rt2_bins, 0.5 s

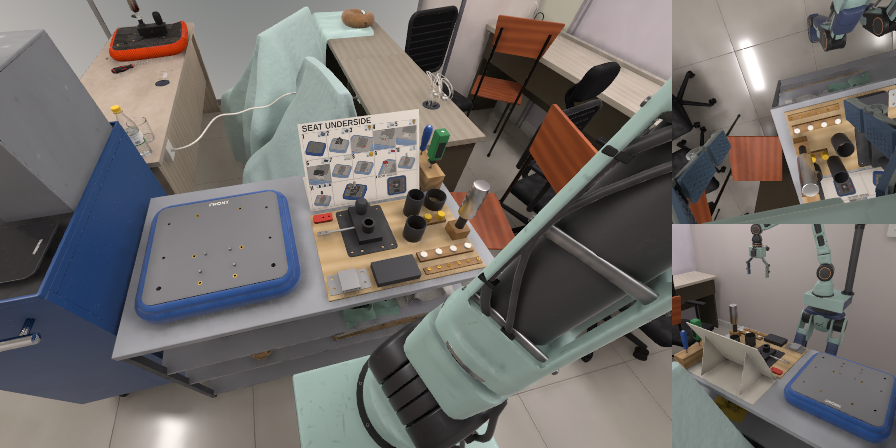R 201 -408 359, 0 0 -100, 0 100 0, 138. Base. Camera -6 118 772, 61 -14 -78, -23 -97 0

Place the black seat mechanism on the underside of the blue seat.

0 172 163 111 128 128 128 29 128 128 128
